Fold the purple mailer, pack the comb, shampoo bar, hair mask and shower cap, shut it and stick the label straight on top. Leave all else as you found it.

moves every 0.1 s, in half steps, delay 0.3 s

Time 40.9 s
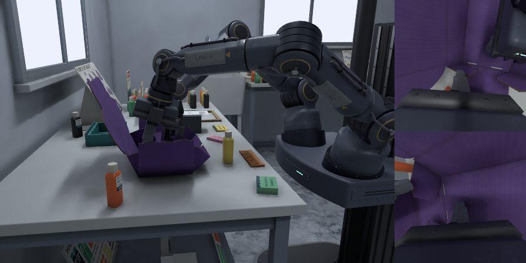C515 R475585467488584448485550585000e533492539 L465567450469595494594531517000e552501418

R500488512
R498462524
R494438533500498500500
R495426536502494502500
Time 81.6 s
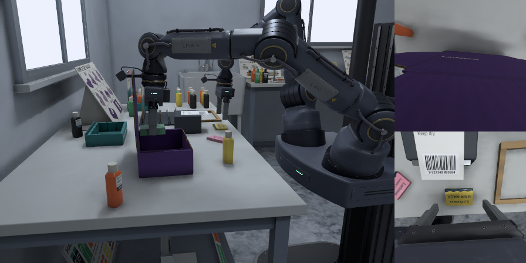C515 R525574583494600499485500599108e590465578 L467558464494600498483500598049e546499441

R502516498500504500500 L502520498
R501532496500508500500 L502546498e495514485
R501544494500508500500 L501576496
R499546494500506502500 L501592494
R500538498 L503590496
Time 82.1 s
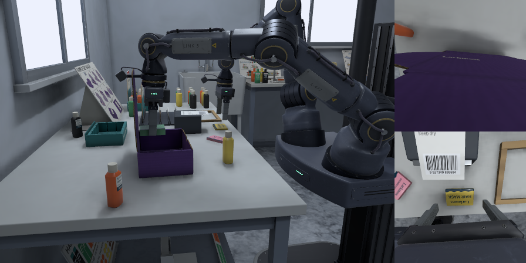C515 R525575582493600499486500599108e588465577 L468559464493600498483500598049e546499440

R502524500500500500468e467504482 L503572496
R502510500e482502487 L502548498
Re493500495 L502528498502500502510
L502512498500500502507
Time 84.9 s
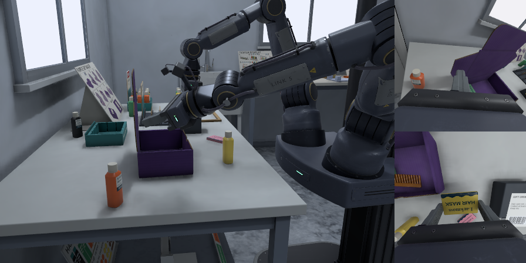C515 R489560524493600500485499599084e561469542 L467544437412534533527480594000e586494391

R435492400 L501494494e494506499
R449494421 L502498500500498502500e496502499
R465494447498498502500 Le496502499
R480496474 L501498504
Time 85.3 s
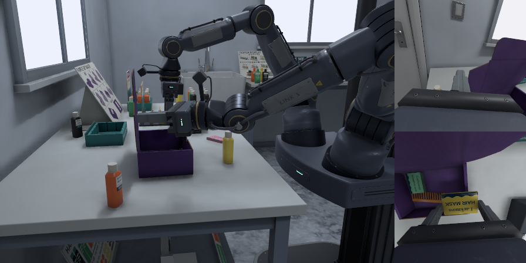C515 R473559501494600499483500599084e549480527 L465539428402507518518497598000e585495391

hold
hold
hold
hold
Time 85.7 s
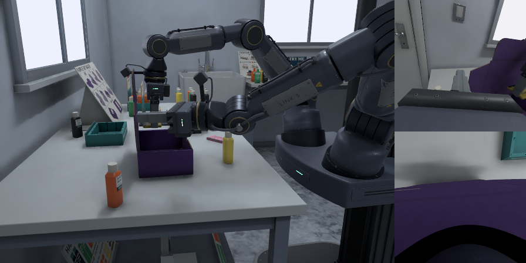C515 R465558488493600499482500598084e541491519 L465539428402506517517498599000e585495391

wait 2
L501498504
R501498504 L499498506
hold
R501498504
hold
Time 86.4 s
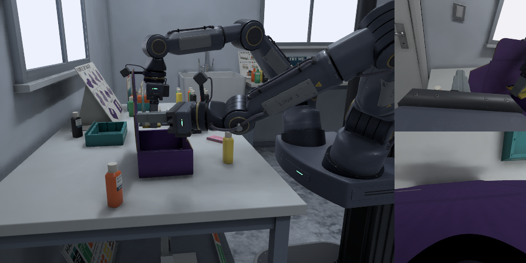C515 R465558488493600499482500598084e541491519 L465539428402506517517497598000e584495391

hold
R502520502
R501546504
R501576504
R501590504
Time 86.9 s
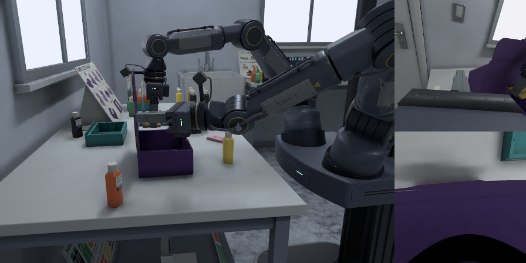C515 R465558488493600499482500598084e541491519 L465539428402506517517497598000e584495392

R501588504
R501574504
R502550502
R502528502500500500510
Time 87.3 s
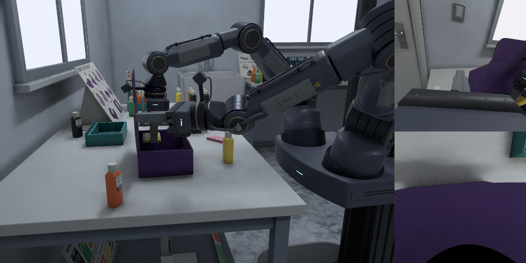C515 R464573489493600499482500598084e539494518 L465539428402506517517497598000e584495392

R502512502500500500507
hold
hold
hold
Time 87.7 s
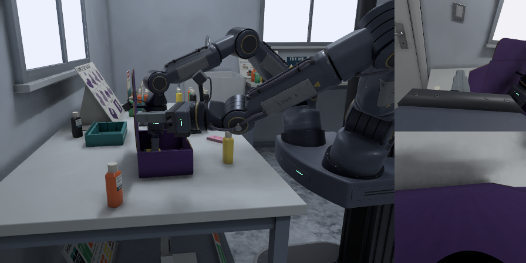C515 R464585489493600499482500598084e536497517 L465539428402506517517497598000e584495392

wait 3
R502496502
R502484502
R502466502
R502438500
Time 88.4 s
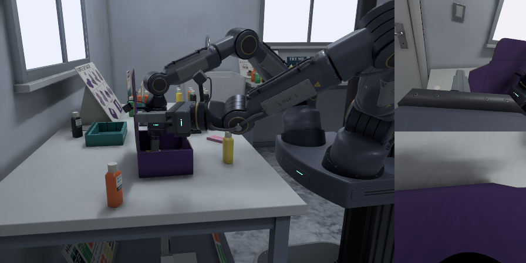C515 R464585489493600499482500598091e536497517 L465539428402506517517497598000e584495392

R502418502
R509414508500504500500
R521420518500510500478
R544444537500520500500
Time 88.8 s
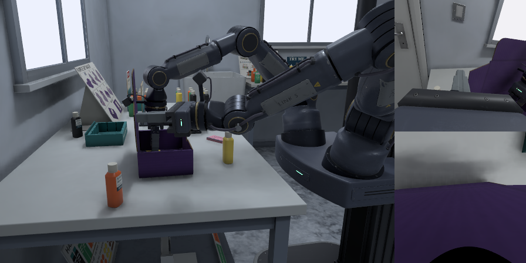C515 R465580489493600499482500598091e538495518 L465539428402506517517497598000e584495392

R567468557500530500500e560436525
R584490573500538500500e573432532
R596500583500542500500e578434539
R602504588500546500500
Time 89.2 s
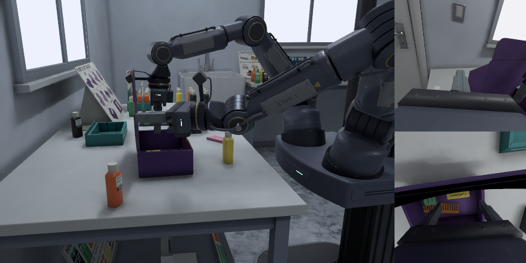C515 R467563491493600499488500599091e544486522 L465539428402506517517497598000e584495392

R602506586500546498500
R602506586500546498500
R602506588502546498500
R598510583502544500500
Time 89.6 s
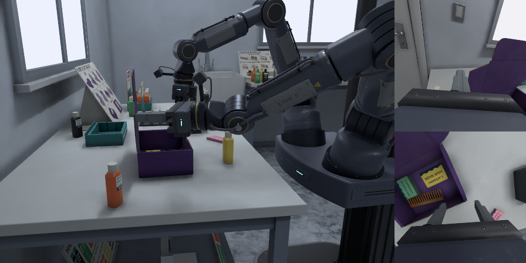C515 R488562509492600501520501598069e561471530 L465539428402506517517497598000e584495392

R590516576500540500500
R570530560500532498500
R544542539500520498500
R521542518502510498500
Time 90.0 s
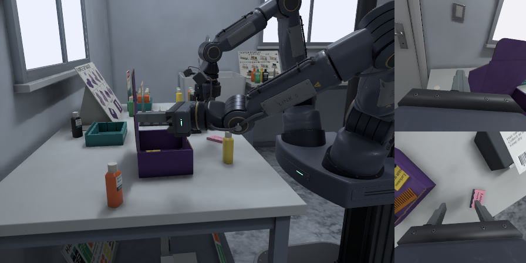C515 R506563525494600503547500588069e577463543 L465539428402506517517497598000e584495392

R507534507
R502518500
hold
R502498500
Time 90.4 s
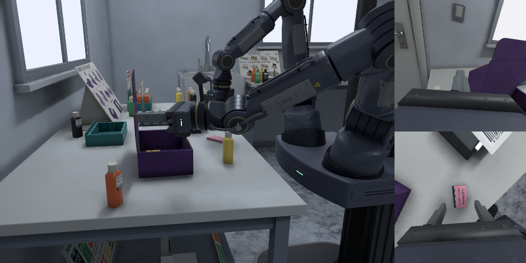C515 R519571536495600504565500576069e581462547 L465539428402506517517497598000e584495392

hold
hold
R500516500
R500532498500502502500
R500546500500504500500
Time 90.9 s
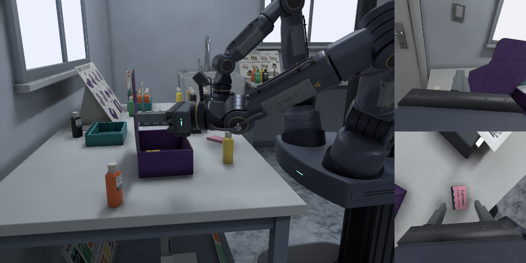C515 R520574536495600505565499576069e579463546 L465539428402506517517497598000e584495392

R500546500
R500538502
R502524502500500502468
R502510502
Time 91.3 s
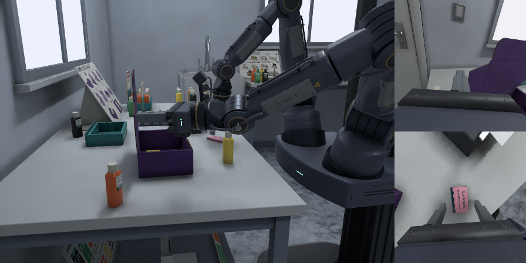C515 R519579535495600505565500576069e575464542 L465539428402506517517497598000e584495392

hold
hold
hold
hold
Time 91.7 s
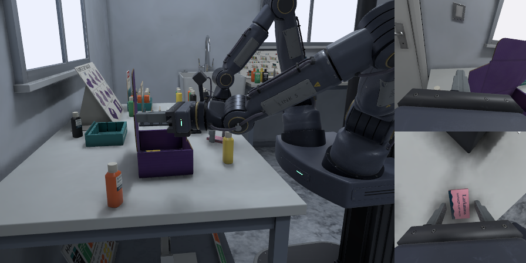C515 R519586535495600505566500575069e571466539 L465539428402506517517497598000e584495392

hold
R502500500498500500492
hold
hold
R502498502
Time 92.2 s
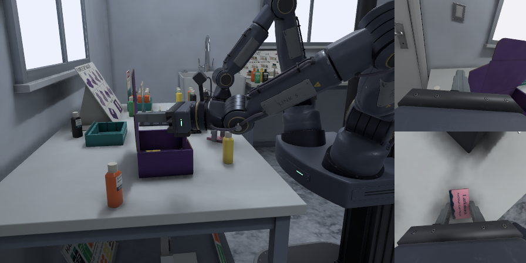C515 R519586535494600505566500575043e571466539 L465539428402506517517497598000e584495392

R502484500
R500466500
R499440496500498500500
R492424490502496500500e543486520
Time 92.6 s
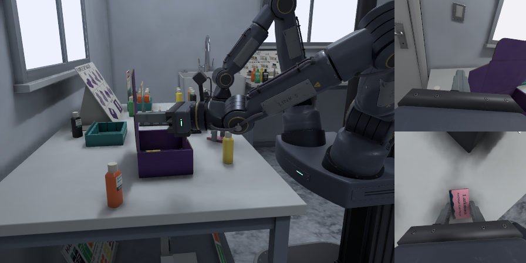C515 R519586535495600504566500575043e571466539 L465539428402506517517497598000e584495392

R470426474502486500500e522494504
R447440456500474500500e489504484
R425458435500462498500
R407468420500454500500
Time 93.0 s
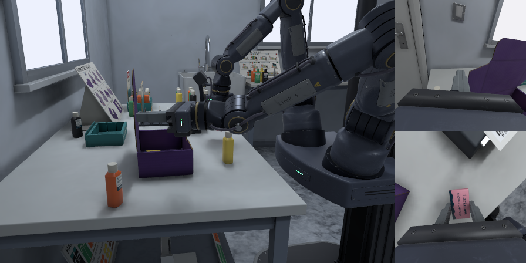C515 R517572534494600504564500577043e578463544 L465539428402506517517497598000e584495392

R402476417500452500500
R402476415498452502500
R400476414498450502500
R398476414498450502500
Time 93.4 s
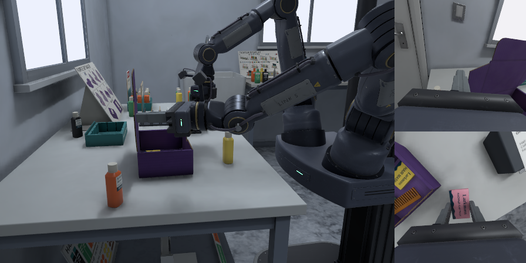C515 R503564521494600504543499590043e571466537 L465539428402506517517497599000e584495392

R404478417500452502500
R414478425500458502500
R433482443498468502500
R456488465498478502500
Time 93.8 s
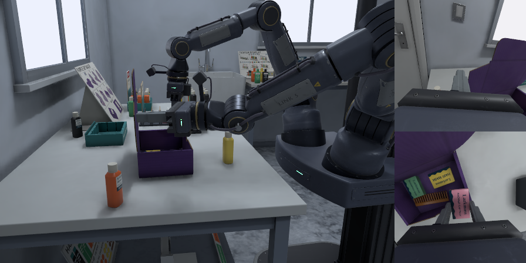C515 R479559500494600501504500600043e555476528 L465539428402506517517497599000e584495392

R481494484
R495496495500496500500
hold
hold
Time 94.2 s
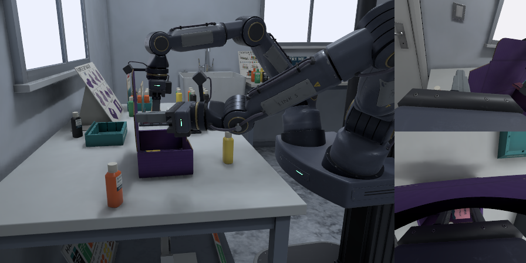C515 R466556489493600499482500598043e542488521 L465539428402506517517497599000e584495392

hold
R502520502
R502546502
R502576502 L502498502
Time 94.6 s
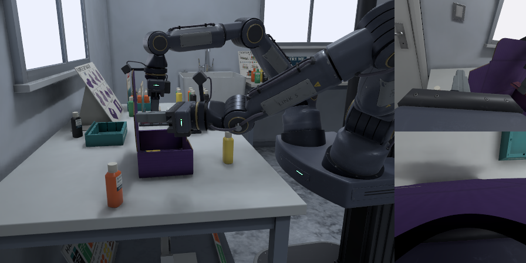C515 R466556489493600499482500598043e541489521 L465539428402506517517497598000e584495392

R502592502e489522484
R502592502
R502574502
R502550502
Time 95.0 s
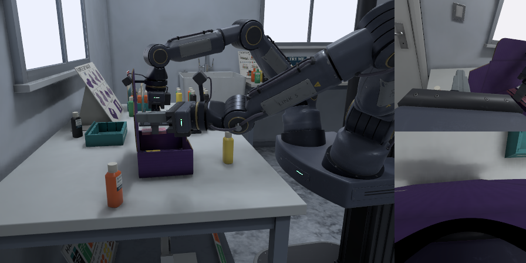C515 R466565489494600499482500598043e540491520 L465539428402506517517497598000e584495392

R502528500500500502510
R502512500500500502509
hold
hold
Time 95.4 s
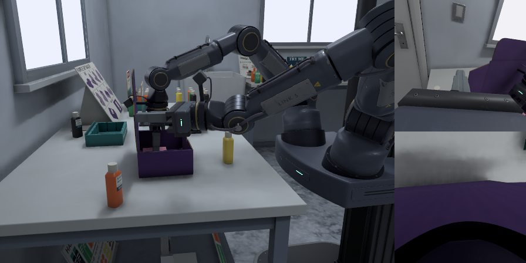C515 R466582489494600499482500598043e538495517 L465539428402506517517497598000e584495392

hold
hold
R502494502
R502482502
R502466502
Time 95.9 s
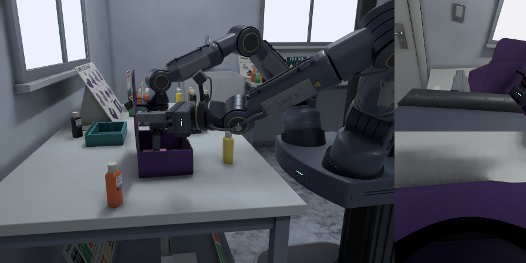C515 R466583489493600499482500598052e538495517 L465539428402506517517497598000e584495392

R502444500
R502422500
R502406502495500503500
R499400504488496508460
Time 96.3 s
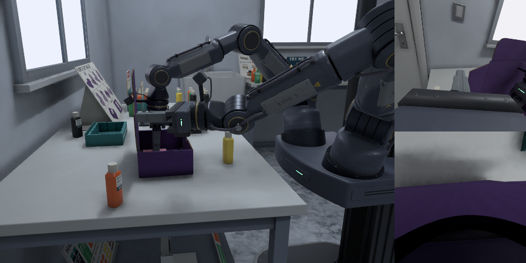C515 R466578489493600499482500598052e538494518 L465539428402506517517497598000e584495392

R499400504474492520460
R500400502459486533460
R501396504445482545500
R499392506437480553500
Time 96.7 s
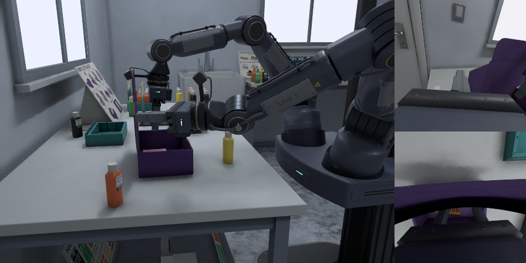C515 R465559489488599493480505598052e543487522 L465539428402506517517497598000e584495392

R495396507446480561460
R489400506455484567500
R489426506471492556500
R486450508486498542500
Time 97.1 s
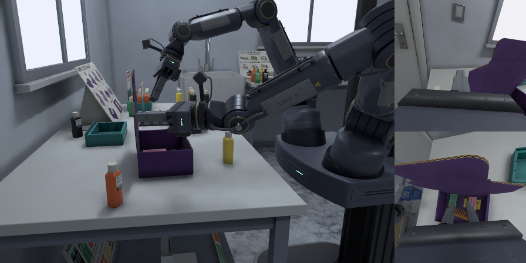C515 R465540489465583458464530589026e556472545 L465539428402506517517497598000e584495392

R487462504491500535500
R489462502493500535500e497512540
R489464504494500533500e485520550
R484468499494498533500e466534561
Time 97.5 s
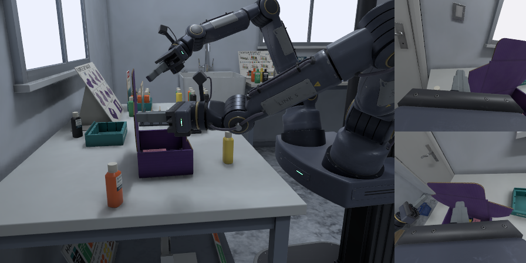C515 R462524491441552439445529578000e563469563 L465539428402506517517497598000e584495392

R476470496494498531500e447552567
R471470493495500529500e437564566
R460468484493500525500e439556533
R448478474495500515500e440540493
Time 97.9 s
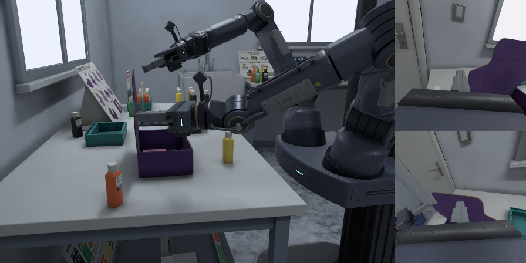C515 R459516491429531436438517577000e560473573 L465539428402506517517497598000e584495392

R451494470
R462498477500500502500
R482500488
hold
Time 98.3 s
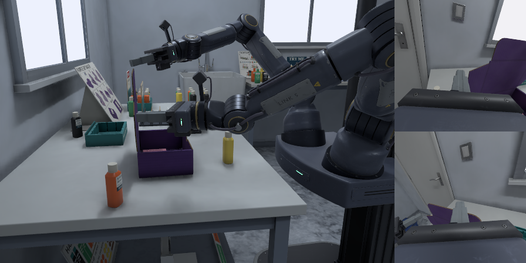C515 R449511487426519436437511577000e548483580 L465539428402506517517497599000e584495392

R502498500
hold
hold
hold
hold
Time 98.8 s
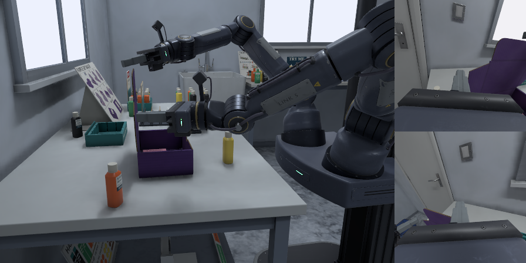C515 R445512485426518436437511577000e544485576 L465539428402506517517497598000e584495392

R496508501
R493518503
R501520504500502500500
R516514503
R536508505
R548510507
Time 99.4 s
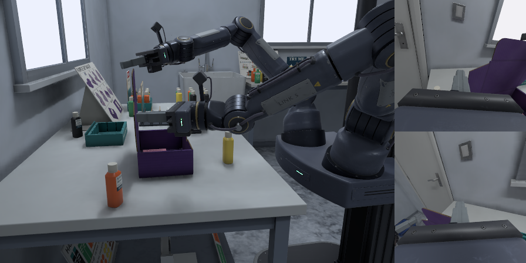C515 R444514485426518436437511577000e542487577 L465539428402506517517497598000e584495392

R551512508499498504500
R548514507499498508500
R542514506498498510500
R538516505498500512500
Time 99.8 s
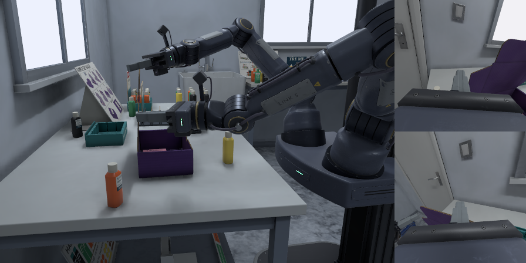C515 R450515486425518437437510577000e544487581 L465539428402506517517498598000e584495392

R536522505498500512500
R538530505498498512500
R532538504498498512500
R522546502498500512500
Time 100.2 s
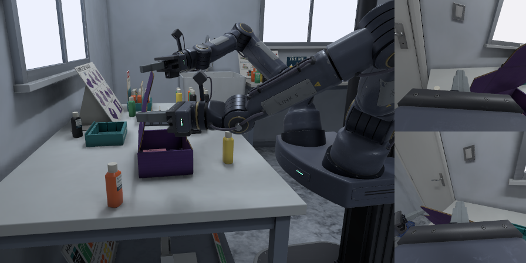C515 R459516487424511436437506577000e544492589 L465539428402506517517498598000e584495392

R516548503497500514500e465576524
R516542501497498514500e467576522
R512538500e475560514
R508532499499500504500
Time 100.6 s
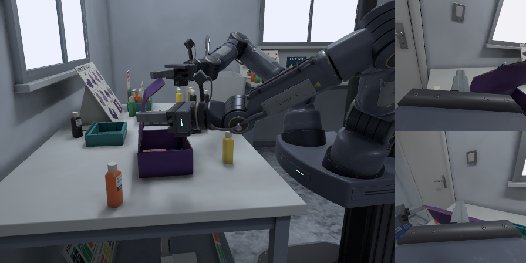C515 R465522489423503436436501577000e541501596 L465539428402506517517497598000e584495392

R504520499
R500504500
R484472497501500496500
R471444495501500492500
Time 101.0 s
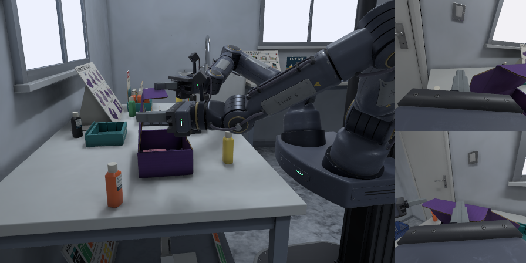C515 R468529489423497436436498577000e536513599 L465539428402506517517498599000e584495392

R471444495501500492500
R476460500501500494500
R470466517501500496500
R464468540501500496500
